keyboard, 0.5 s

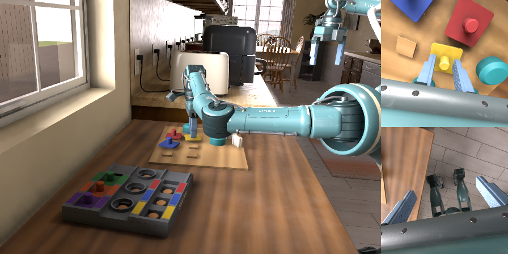R 498 118 1241, 0 100 0, 92 0 39, 110. L 24 378 1145, 0 100 0, -12 0 99, 32. Base. Camera 416, 1 30 95, 100 -4 0

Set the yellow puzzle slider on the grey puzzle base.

L> f4 q1 x18
